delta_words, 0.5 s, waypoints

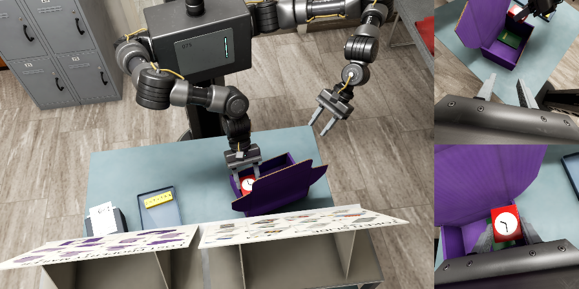R 6 1157 616, 14 81 -57, -97 0 -25, 55. L 248 1098 782, -51 76 -39, -61 -1 79, 45. Base. Camera 1279, -7 83 55, 100 8 0

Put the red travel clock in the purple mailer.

R right 37 down 3 away 5 ccw 7 close 5 L left 1 B500500500
